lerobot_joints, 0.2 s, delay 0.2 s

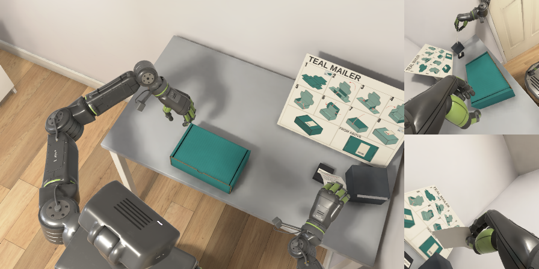R joints 58 87 -88 124 -48 -59 109, 506 -406 996, 85 -30 -43, 48 15 86, 0, tips 15 41 124, 21 53 125, 4 51 124, -12 47 121, -27 50 110. L joints 75 39 -62 81 101 -80 -44, 527 145 954, -1 0 -100, -13 99 0, 35, tips 15 -22 124, 21 -72 125, 4 -72 125, -12 -74 122, -28 -75 109. Torso joints 374. Base. Camera -72 -222 2136, 44 20 -88, 44 -90 1
{"right_j1.pos": 58.5, "right_j2.pos": 87.4, "right_j3.pos": -87.8, "right_j4.pos": 124.0, "right_j5.pos": -47.9, "right_j6.pos": -58.6, "right_j7.pos": 108.9, "right_grip.pos": 0, "right_thumb_x.pos": 15.2, "right_thumb_y.pos": 41.1, "right_thumb_z.pos": 123.6, "right_index_x.pos": 21.0, "right_index_y.pos": 53.2, "right_index_z.pos": 124.9, "right_middle_x.pos": 4.3, "right_middle_y.pos": 51.3, "right_middle_z.pos": 124.5, "right_ring_x.pos": -12.4, "right_ring_y.pos": 46.7, "right_ring_z.pos": 121.2, "right_little_x.pos": -27.2, "right_little_y.pos": 49.6, "right_little_z.pos": 109.7, "left_j1.pos": 74.9, "left_j2.pos": 39.1, "left_j3.pos": -61.8, "left_j4.pos": 81.0, "left_j5.pos": 101.2, "left_j6.pos": -79.7, "left_j7.pos": -43.8, "left_grip.pos": 37, "left_thumb_x.pos": 15.3, "left_thumb_y.pos": -21.5, "left_thumb_z.pos": 123.9, "left_index_x.pos": 20.9, "left_index_y.pos": -72.0, "left_index_z.pos": 125.3, "left_middle_x.pos": 3.9, "left_middle_y.pos": -72.0, "left_middle_z.pos": 125.0, "left_ring_x.pos": -12.4, "left_ring_y.pos": -73.6, "left_ring_z.pos": 122.0, "left_little_x.pos": -27.9, "left_little_y.pos": -74.8, "left_little_z.pos": 109.3, "t1.pos": 374.3, "forward.pos": 0.0, "left.pos": 0.0, "turn_left.pos": 0.0}

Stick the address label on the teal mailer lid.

{"right_j1.pos": 65.0, "right_j2.pos": 69.8, "right_j3.pos": -93.3, "right_j4.pos": 130.4, "right_j5.pos": -38.6, "right_j6.pos": -79.2, "right_j7.pos": 89.0, "right_grip.pos": 0, "right_thumb_x.pos": 16.1, "right_thumb_y.pos": 48.7, "right_thumb_z.pos": 121.0, "right_index_x.pos": 20.6, "right_index_y.pos": 47.8, "right_index_z.pos": 122.9, "right_middle_x.pos": 4.6, "right_middle_y.pos": 46.8, "right_middle_z.pos": 122.0, "right_ring_x.pos": -12.3, "right_ring_y.pos": 46.5, "right_ring_z.pos": 121.1, "right_little_x.pos": -27.1, "right_little_y.pos": 49.6, "right_little_z.pos": 109.7, "left_j1.pos": 74.9, "left_j2.pos": 38.2, "left_j3.pos": -62.1, "left_j4.pos": 80.7, "left_j5.pos": 100.8, "left_j6.pos": -79.3, "left_j7.pos": -43.4, "left_grip.pos": 37, "left_thumb_x.pos": 15.4, "left_thumb_y.pos": -21.3, "left_thumb_z.pos": 123.9, "left_index_x.pos": 20.9, "left_index_y.pos": -72.1, "left_index_z.pos": 125.3, "left_middle_x.pos": 3.9, "left_middle_y.pos": -72.2, "left_middle_z.pos": 125.1, "left_ring_x.pos": -12.4, "left_ring_y.pos": -73.4, "left_ring_z.pos": 122.0, "left_little_x.pos": -27.9, "left_little_y.pos": -74.6, "left_little_z.pos": 109.3, "t1.pos": 373.8, "forward.pos": -0.2, "left.pos": 0.0, "turn_left.pos": 0.0}
